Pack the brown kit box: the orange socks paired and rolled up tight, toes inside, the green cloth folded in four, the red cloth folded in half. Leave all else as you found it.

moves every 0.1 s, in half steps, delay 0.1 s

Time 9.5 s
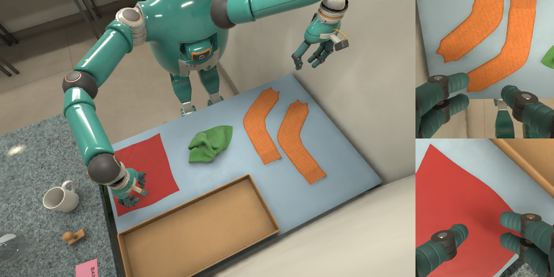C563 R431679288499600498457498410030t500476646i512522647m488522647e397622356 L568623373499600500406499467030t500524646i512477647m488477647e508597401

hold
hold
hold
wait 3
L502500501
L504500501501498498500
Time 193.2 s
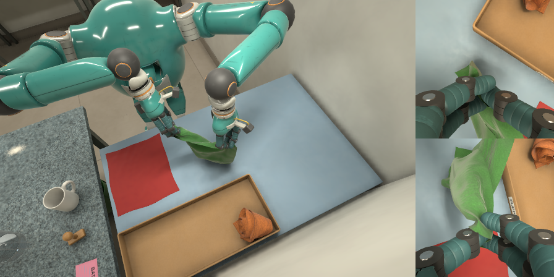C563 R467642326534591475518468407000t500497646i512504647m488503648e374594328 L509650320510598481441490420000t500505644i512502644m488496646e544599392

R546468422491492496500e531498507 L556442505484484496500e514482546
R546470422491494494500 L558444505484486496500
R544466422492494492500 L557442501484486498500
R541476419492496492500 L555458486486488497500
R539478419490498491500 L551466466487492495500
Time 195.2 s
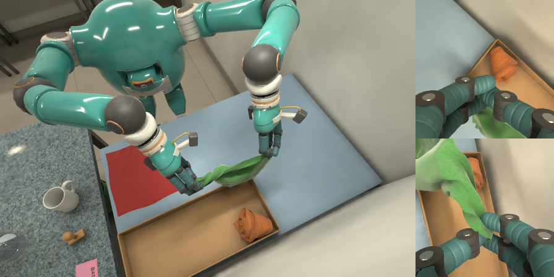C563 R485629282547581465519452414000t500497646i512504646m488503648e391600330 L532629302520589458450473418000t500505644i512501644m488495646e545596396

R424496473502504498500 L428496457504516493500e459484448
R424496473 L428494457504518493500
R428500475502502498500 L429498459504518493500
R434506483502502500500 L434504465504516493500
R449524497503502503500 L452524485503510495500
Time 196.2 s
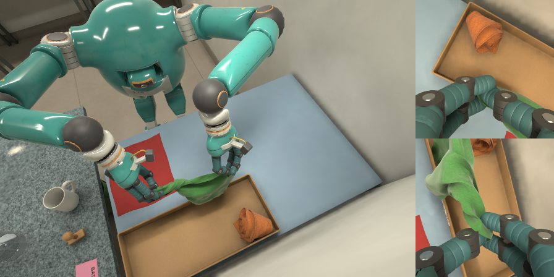C563 R458643282542585469518458411000t500497646i512504646m488503648e364605324 L507643296518592464432485428000t500505644i512502644m488495646e534596381

R505562569508500512500 L505560569515500507500
R506560571509500512500 L504558573515500505500e530508538
R506558571509500512500 L504558573515500505500
R504558573509500512500 L504558571515500507500
R504558573509500512500 L504558571515500507500
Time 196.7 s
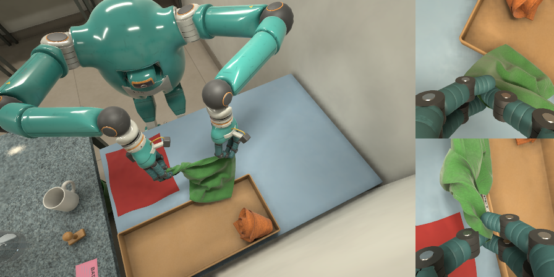C563 R459660301532591475522467408000t500497646i512504647m488503648e366607323 L507660316512596476433490426000t500505644i512502644m488495646e543600390

R504558573511500513500 L502558572515500507500
R504558573511500515500 L502558572517500506500
R502560572511500515500 L502558572517500506500
R503558570511500515500e537516500 L503558570517500508500
R504558571511500515500e538514503 L503558570517500508500e516512530
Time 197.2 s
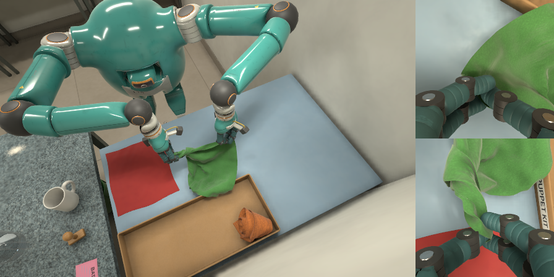C563 R460676321520597484525480405000t500497646i512504647m488503648e373612323 L508676336506599490434497425000t500505644i512502644m488495646e550605399

R504554571509500512500 L503554570515500507500
R503552566508500510500 L501550566513500505500
R500548562508500510500 L500548562513500505500
R502540556506500510500 L502540554509500504500
R503538552506500508500 L503538552507500504500
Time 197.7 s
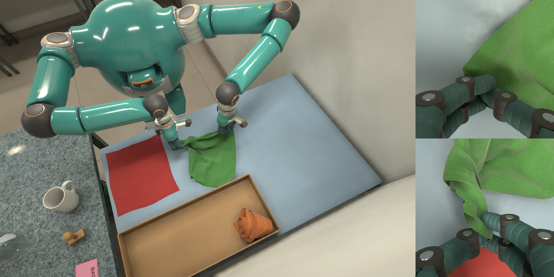C563 R460690340510599492526490404000t500498646i512504647m488503648e383617323 L508690354500600503434502425000t500505644i512502644m488496646e554609407

R503538552505500505500 L503538552507500504500
R501536549505500505500 L501536549507500504500
R502534548505500505500 L502532548508500502500
R502528537503500505500 L502526537506500501500
R501518525 L501518525503500503500
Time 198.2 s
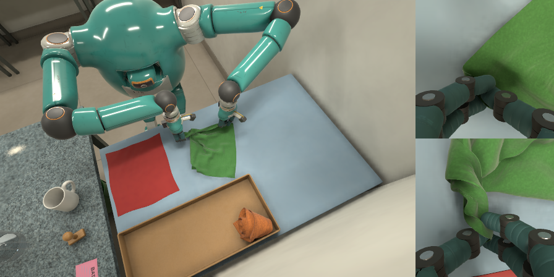C563 R461700353504600497527496404000t500498646i512504647m488503648e391623325 L509700368498600510434506425000t500505644i512502644m488496646e556612414

R499508512502500502500 L499508512
hold
hold
hold
R497500505502502500500 L496500499
R493502513505506503500 L492500500502500500500
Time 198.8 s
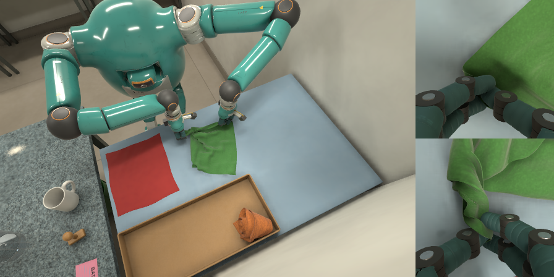C563 R461701356503600497527497404000t500498646i512504647m488503648e393625326 L509701370497599510434506425000t500505644i512502644m488496646e557613415

R485502521507508504500 L486500499
R479502528511512507500 L482500498504500501500
R476502534513514507500 L478500499
R478504534513514507500 L478500499504500501500e493498476
R478504532512514509500 L478500499e495498478
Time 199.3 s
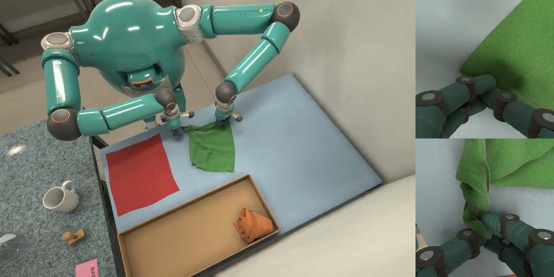C563 R456702362498600505518506402000t500498646i512505647m488503648e392626325 L505701370496599513434507426000t500505644i512502644m488496646e556614411

R479502530512514509500 L480500499503500503500e492498480
R482502525509510506500 L485502501e497504487
R486502517507506504500 L490500500e496502491
R494500509e498496500 L494500501e497500493
hold
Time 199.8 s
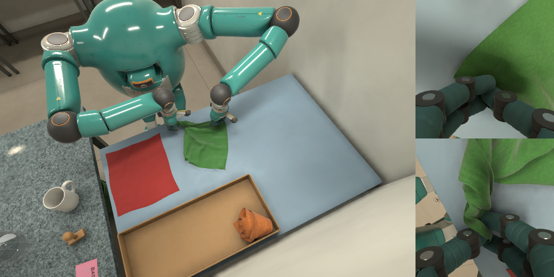C563 R451702370494599515507516401000t500498646i512505647m488503648e391629325 L500701370495599515434508426000t500505644i512502644m488496646e554613407

hold
hold
R500500500500502500500
Rt500511493i500492495m500490494
Rt500494498i500505498m500505497
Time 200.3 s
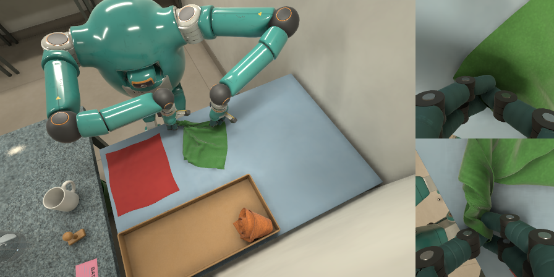C563 R451703370493599516506516402000t500498646i512505647m488503648e391628325 L500702370495599515434508426000t500505644i512502644m488496646e554613407

Rt500480500i500517500m500517499
Rt500478501i500519500m500519499
Rt500480501m500519500
Rt500491500i500507500m500510500
Rt500497500
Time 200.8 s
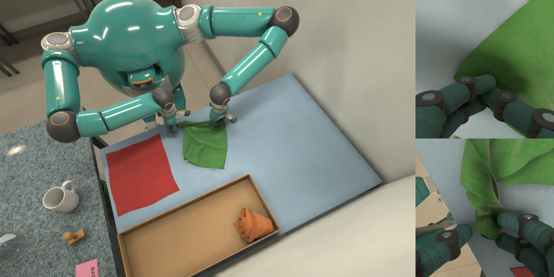C563 R451702370493599516506516402027t500477645i512522646m488520646e391628325 L500702370495599515434508426000t500505644i512502644m488496646e554613407

Rm500500501
R498500500t500501500
hold
R498500500
R496500499
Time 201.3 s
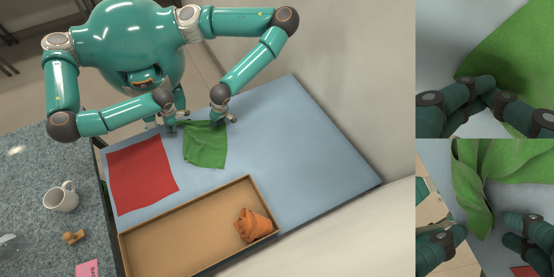C563 R450702370493599516506516402033t500474645i512524646m488524647e391628325 L500702370495599515434508426000t500505644i512502644m488496646e554613407

hold
R498500500
R496500499
R497498497
R495490495500500502500
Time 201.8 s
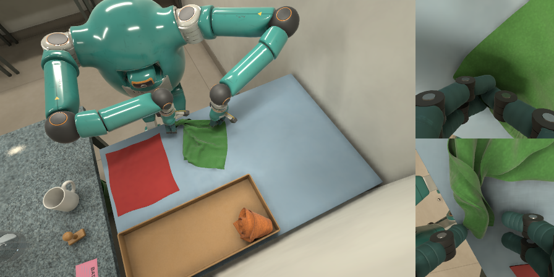C563 R450702370493599516506516402032t500475645i512524646m488524647e390628325 L500702370495599515434508426000t500505644i512502644m488496646e554613407

R492476490
R489464483
R486456480
R487460483
R492472488
